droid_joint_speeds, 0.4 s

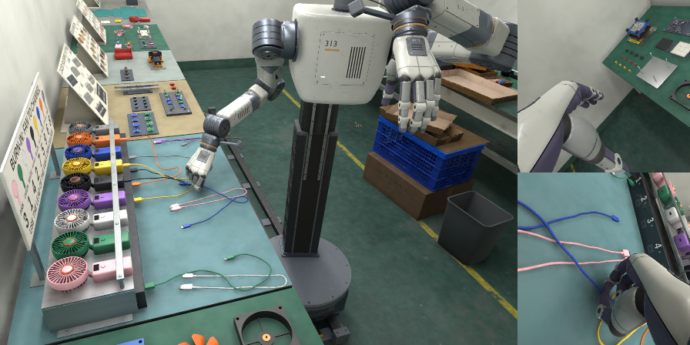R joints -49 -8 39 126 28 -43 -24, 165 -442 5, -6 -20 -98, 95 -30 0, 0, tips 17 44 106, 19 56 107, 7 44 64, -9 41 58, -21 41 52. L joints 104 12 -74 81 66 -97 64, 607 -16 498, 0 0 -100, -100 0 0, 96, tips 15 12 123, 21 -106 124, 4 -106 125, -13 -107 122, -28 -104 102. Torso joints 792. Base. Camera 1285 -321 791, -84 6 -54, 4 100 5

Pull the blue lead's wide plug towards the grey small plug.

[-0.23, 0.26, -0.21, 0.17, -0.01, 0.01, 0.29, 1.00, -0.001, -0.010, 0.006, -0.002, 0.009, 0.006, 0.000, 0.003, 0.003, -0.003, 0.007, -0.002, -0.001, 0.000, 0.002, 0.00, 0.00, 0.00, 0.00, 0.00, 0.00, 0.00, 0.00, 0.000, 0.000, 0.000, 0.000, 0.000, 0.000, 0.000, 0.000, 0.000, 0.000, 0.000, 0.000, 0.000, 0.000, 0.000, 0.003, 0.000, 0.000, 0.000]
